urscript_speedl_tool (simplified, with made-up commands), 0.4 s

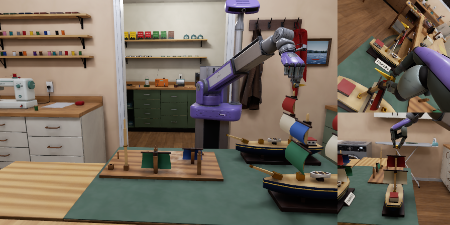R 518 77 948, 3 100 0, -6 0 -100, 0, tips 15 40 121, 16 62 122, 7 32 70, -8 29 64, -17 31 57. Base. Camera 406, 0 20 98, 100 0 0

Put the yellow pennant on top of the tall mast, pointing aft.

speedl(in_tool([-0.005, 0.001, 0.000, 0.00, 0.00, 0.00]), a=5)
rq_move(255)
set_thumb([0.003, 0.002, -0.001])
set_index([0.000, 0.000, 0.000])
set_middle([0.000, 0.000, 0.000])
set_ring([0.000, 0.000, 0.000])
set_little([0.000, 0.000, 0.000])
set_base([0.000, 0.000, 0.000])
